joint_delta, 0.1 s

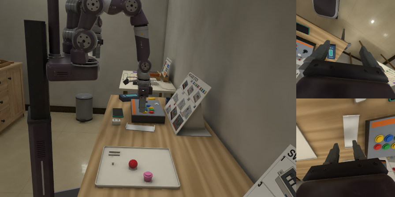R joints 17 14 61 96 3 10 0, 331 -267 985, 0 1 -100, 33 94 1, 43. L joints 47 8 5 138 0 30 -47, 235 372 1169, 0 0 -100, 0 100 0, 94. Torso joints 883. Base. Camera -138 -1321 1380, 41 87 -28, 91 -41 7

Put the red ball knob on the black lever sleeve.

R616504495514459488425500 L499499500501498499502500 B500500500
